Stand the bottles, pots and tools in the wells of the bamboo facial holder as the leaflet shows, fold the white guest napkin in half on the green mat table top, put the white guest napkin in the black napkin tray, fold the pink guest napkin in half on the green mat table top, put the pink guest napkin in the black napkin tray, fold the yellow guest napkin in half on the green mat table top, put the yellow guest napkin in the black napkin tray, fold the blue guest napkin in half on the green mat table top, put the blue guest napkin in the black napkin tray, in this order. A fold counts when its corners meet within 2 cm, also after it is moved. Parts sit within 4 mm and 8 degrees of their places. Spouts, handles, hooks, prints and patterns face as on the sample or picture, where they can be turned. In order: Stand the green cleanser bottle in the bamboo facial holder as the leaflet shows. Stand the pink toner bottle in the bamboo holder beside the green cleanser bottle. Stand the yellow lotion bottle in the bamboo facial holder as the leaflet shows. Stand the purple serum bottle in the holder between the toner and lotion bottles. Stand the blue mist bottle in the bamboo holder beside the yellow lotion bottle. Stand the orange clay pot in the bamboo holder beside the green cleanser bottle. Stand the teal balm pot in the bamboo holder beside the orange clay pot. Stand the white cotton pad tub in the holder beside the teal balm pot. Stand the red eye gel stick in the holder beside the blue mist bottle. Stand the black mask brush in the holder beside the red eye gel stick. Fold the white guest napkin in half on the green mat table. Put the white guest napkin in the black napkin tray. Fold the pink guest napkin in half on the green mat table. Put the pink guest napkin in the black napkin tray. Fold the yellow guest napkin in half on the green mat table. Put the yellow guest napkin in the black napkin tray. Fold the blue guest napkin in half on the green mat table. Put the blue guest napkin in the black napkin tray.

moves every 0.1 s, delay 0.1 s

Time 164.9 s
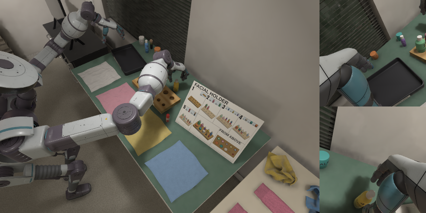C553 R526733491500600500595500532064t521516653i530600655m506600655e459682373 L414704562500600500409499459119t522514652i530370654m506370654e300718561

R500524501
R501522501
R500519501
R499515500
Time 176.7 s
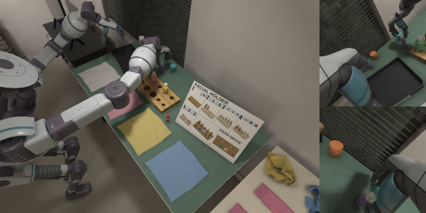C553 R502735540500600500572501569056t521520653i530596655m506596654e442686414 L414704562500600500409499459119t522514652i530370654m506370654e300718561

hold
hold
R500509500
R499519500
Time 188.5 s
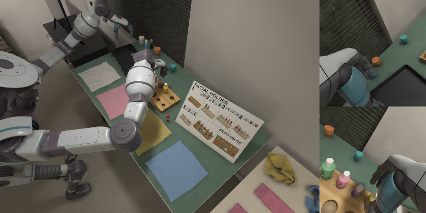C553 R493718477501600500576499565048t521524653i530592654m506592655e462676341 L435706577499600499406499467075t522490653i530395655m506395654e323719558

R493497445e495499448 L529504521501503499500t500491500i500504500m500505500
R496497445499502501500e492497447 L529503522501503499500t500498500i500504500m500504500
R501498444 L529503522501504500500t500498500i500503500m500502500
R506499444499501501500 L529502521501504499500i500502500m500501500
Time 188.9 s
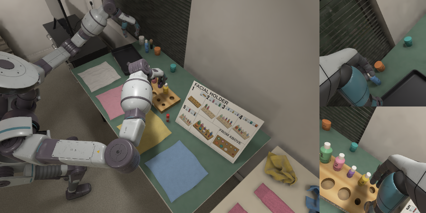C553 R490716454501600501578499563048t521524653i530592654m506592655e458676319 L448708586499600499404499472058t522482654i530403655m506403654e335716556

R510502444499501501500 L529504521501503499500t500491499i500507499m500504499
R514500446500502501500 L529505521501503499500t500498500i500501500m500501500
R517500446 L529506521501503500500
R517500447500501500500e482504457 L528509520501503500500i500497500
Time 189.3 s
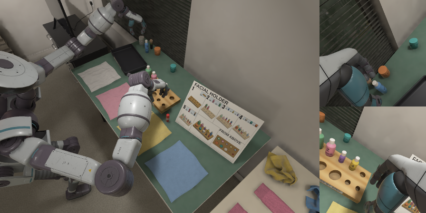C553 R493716435500600500579500561048t521524653i530592654m506592655e454679304 L458709593500600499403500476049t522477653i530408654m506406654e344713553

R517500447499502500500e481502460 L525516518m500499500
R517500448e480504461 L521523515501501499500
R516499452e480504464 L514526510
R514501456500501501500e482505470 L508529505
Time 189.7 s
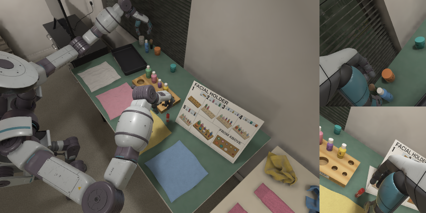C553 R501716410500600500580500560048t521524653i530592654m506592655e444681283 L469716601500600499402499479054t522479653i530405654m506405654e355710549

R512499466e486504478 L504524503
R508500476500501500500e490503485 L502517502
R505501487e495502493 L501509501
Re498500497
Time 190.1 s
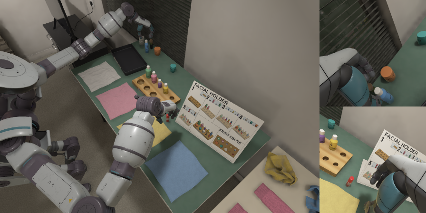C553 R505716397500600501581500559048t521524653i530592654m506592655e439682276 L471725602500600500402500479054t522479653i530405654m506405654e355714548

hold
hold
L500511500
L501521501
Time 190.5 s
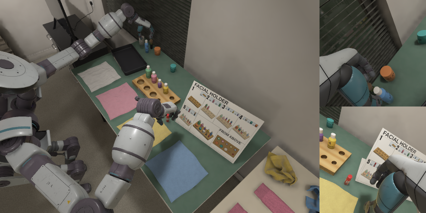C553 R506716397500600500581500559048t521524653i530592654m506592655e439682276 L471725602500600500402500479054t522479653i530405654m506405654e354714548

L501525501
L501518501
L500510500
hold
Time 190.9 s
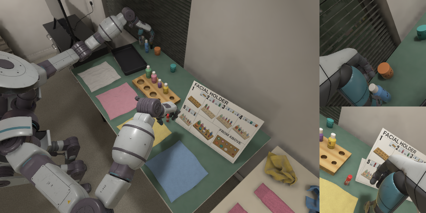C553 R506716397500600500581500559048t521524653i530592654m506592655e439682276 L471734602500600500402500479054t522479653i530405654m506405654e353718548

L499500499
hold
L500501500
hold
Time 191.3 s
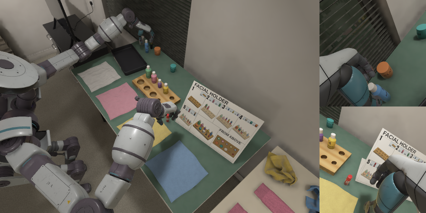C553 R506716397500600500581500559048t521524653i530592654m506592655e439682276 L471734602500600500402500479054t522479653i530405654m506405654e353719548

hold
Lt500496500i500503500m500503500
Lt500494500i500504500m500505500
Li500504500
Lt500495500i500504500m500505500
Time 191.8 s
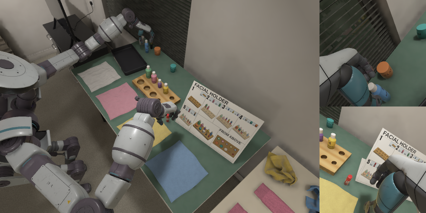C553 R506716397500600500581500559048t521524653i530592654m506592655e439682276 L471734602500600500402500479047t522475654i530408654m506408654e353719548

Lt500496500i500504500m500505500
Lt500496500i500504500m500505500
Lt499496500i500504500m500505500
Lt499495500i500504500m500505500
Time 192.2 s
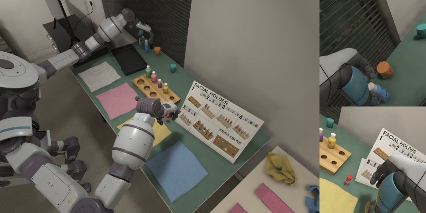C553 R506716397500600500581500559048t521524653i530592654m506592655e439682276 L471734602500600500402500479038t522471654i530412654m506413654e353719548

Lt500495499i500504500m500505500
Lt500495500i500504500m500505500
Lt500496500i500504500m500505500
Lt500497500i500504500m500505500
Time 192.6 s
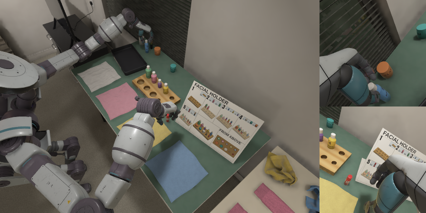C553 R506716397500600500581500559048t521524653i530592654m506592655e439682276 L471734602500600500402500479027t521466653i530417654m506419654e353719548

Lt500496500i500504500m500505500
Lt500495500i500504500m500505500
Li500504500m500505500
Lt499500500i500504500m500502500
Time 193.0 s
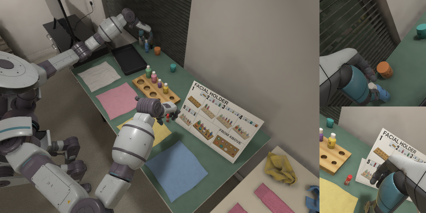C553 R506716397500600500581500559048t521524653i530592654m506592655e439682276 L471734602500600500402500479017t522461653i529422654m506425654e353719548

Lt500501500i500504500m500499500
Li500505500
Li500505500
Li500505500
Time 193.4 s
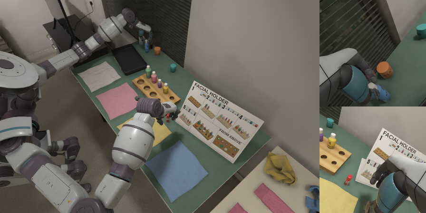C553 R506716397500600500581500559048t521524653i530592654m506592655e439682276 L471734602500600500402500479015t522462654i529427655m506425655e353719548

Lt500495499i500501499m500502499
Lt500491498i500502499m500503499
hold
Lt501492498i500503499m500503499
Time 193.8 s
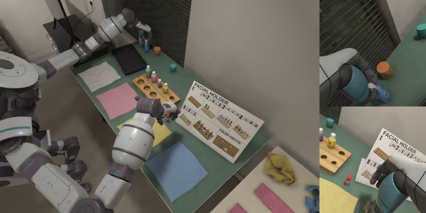C553 R506716397500600500581500559048t521524653i530592654m506592655e439682276 L471734602500600500402500479012t522460653i530429654m506426654e353719548

Lt500491497i500505498m500504498
hold
Li500505498m500505498
Lt500491498
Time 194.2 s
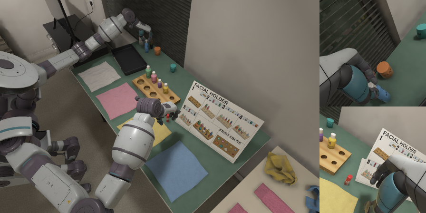C553 R506716397500600500581500559048t521524653i530592654m506592655e439682276 L471734602500600500402500479010t522458653i530430654m506426654e353719548

hold
L500493500
L500482500
L502468495500501500500e505481501
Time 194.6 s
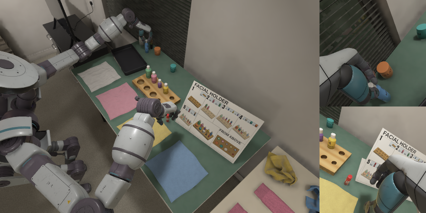C553 R506716397500600500581500559048t521524653i530592654m506592655e439682276 L471733602500600500402500479010t522458653i530430654m505426654e354717548

L506459488500502500500
L512464475500506500500t500490497i500505499m501505498
L519480461500510500500t500489497m501506498
L524494453500513501500t500487496i499507498
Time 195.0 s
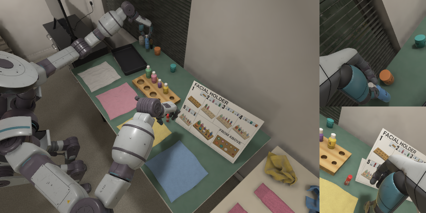C553 R505716397500600500581500559048t521524653i530592654m506592655e439682276 L473719597500600500401500483010t522458653i530430654m505426654e357711548

L525500450500514501500
L525499449500515500500m500507497
L524499450500515500500
L524498450500515500500
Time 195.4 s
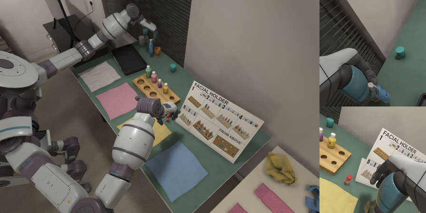C553 R506716397500600500581500559048t521524653i530592654m506592655e439682276 L483718577500600501400500502009t522457653i530431654m506426655e364713543

L524498450499514500500e520499487
R500500500 L525498449499514500500e520498486
L524499450499514500500
L525499449500514500500
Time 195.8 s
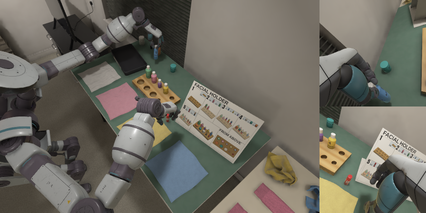C553 R506716397500600500581500559048t521524653i530592654m506592655e439682276 L493717554500600500403500525009t522458653i529431654m505426655e374713536

L524498450500514500500
L525498449499515500500
L525499450499515500500
L525499450500514500500
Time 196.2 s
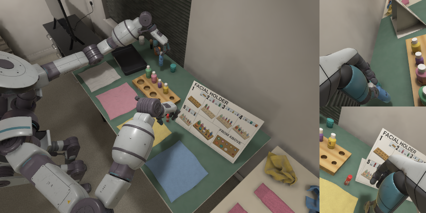C553 R505716397500600500581500559048t521524653i530592654m506592655e439682276 L503717533500600500410500544009t522458653i529431654m505426655e385711526

L524499450500514500500
L524498449500514500500
L524499449500514500500
L523499449500514499500
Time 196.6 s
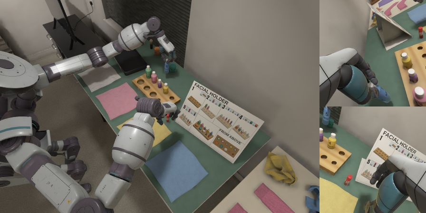C553 R505716397500600500581500559048t521524653i530592654m506592655e439682276 L511717515499600500419499559009t522458653i529431654m505426655e393708518

L521499448500514499500e522485472
L516499447500514500500e520488471
L510499446500514500500e519493472
L504501445499514500500e514501476
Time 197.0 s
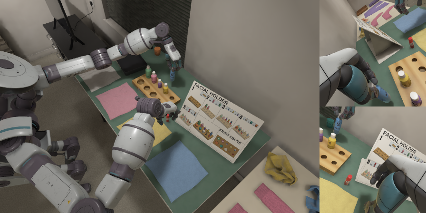C553 R506716397500600500581500559048t521524653i530592654m506592655e439682276 L520716494500600501433500574009t522458653i529431654m505426655e402703505

L498502445499514500500
L494503448500513500500
L493506453500512500500
L495510465500509500500
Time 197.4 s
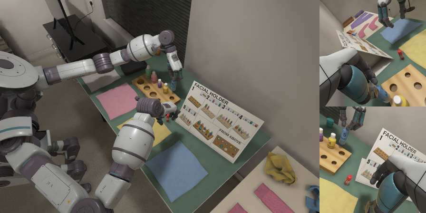C553 R506716397500600500581500559048t521524653i530592654m506592655e439682276 L519717471500600500449500586009t522458653i529431654m505426655e407705497

L497517482
L499517495
hold
L500501500499500500500
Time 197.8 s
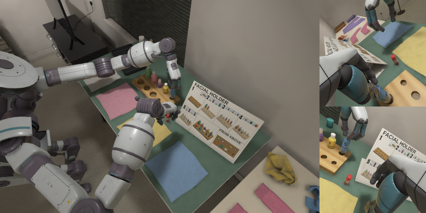C553 R506716397500600500581500559048t521524653i530592654m506592655e439682276 L517723462500600501456499590009t522458653i529431654m505426655e407710494

hold
hold
hold
L499502501499506500500
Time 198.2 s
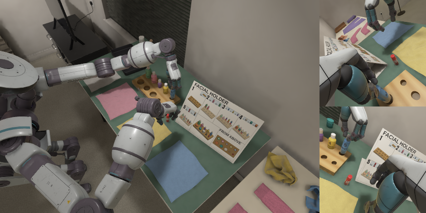C553 R505716397500600500581500559048t521524653i530592654m506592655e439682276 L517723462500600500456500590009t522458653i529431654m505426655e407711494

L498502502499512500500
L498502502499516499500
L498502502499515499500t499488497m501508497
L498502502499513500500
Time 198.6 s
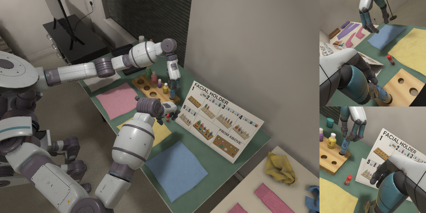C553 R506716397500600500581500559048t521524653i530592654m506592655e439682276 L517724463501600499468502595009t522458653i529431654m505426655e409708491

L498501501499511500500
hold
L499500500
L500500500501500500500
